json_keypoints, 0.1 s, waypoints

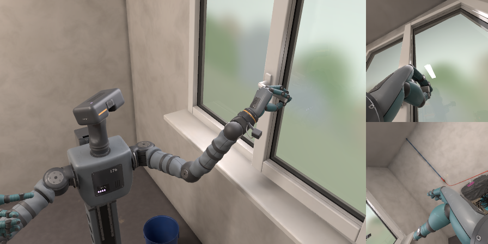R 421 -298 1404, 37 93 2, 88 -36 30, 96, tips 15 -12 123, 21 106 124, 4 106 125, -13 107 122, -28 104 102. L 458 557 1514, 19 98 -8, 22 -12 -97, 0, tips 10 -35 121, 20 -41 121, 5 -45 121, -12 -47 122, -27 -61 109. Camera 1146 -259 2011, -74 44 -51, 50 86 1
{"right": {"points": [375.8, -408.8, 1402.4, 369.4, -276.6, 1387.0, 471.8, -318.5, 1421.7], "thumb": [14.9, -12.0, 123.1], "index": [21.1, 105.6, 124.2], "middle": [3.9, 106.3, 125.3], "ring": [-12.6, 106.7, 121.6], "little": [-28.1, 104.3, 102.2]}, "left": {"points": [434.4, 439.4, 1523.0, 459.9, 555.5, 1504.1, 455.4, 557.9, 1523.4], "thumb": [10.3, -35.3, 121.5], "index": [20.0, -40.7, 120.9], "middle": [5.4, -44.7, 121.4], "ring": [-12.4, -47.1, 121.7], "little": [-27.3, -60.8, 108.9]}}

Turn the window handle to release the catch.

{"right": {"points": [376.4, -410.9, 1402.3, 370.0, -278.7, 1387.1, 472.4, -320.6, 1421.8]}, "left": {"points": [450.9, 386.0, 1537.1, 465.3, 503.5, 1515.0, 463.6, 505.7, 1534.8], "thumb": [18.7, -68.7, 105.0], "index": [18.7, -29.8, 115.1], "middle": [5.2, -41.3, 119.2], "ring": [-12.5, -47.2, 121.8], "little": [-27.0, -59.6, 108.3]}}
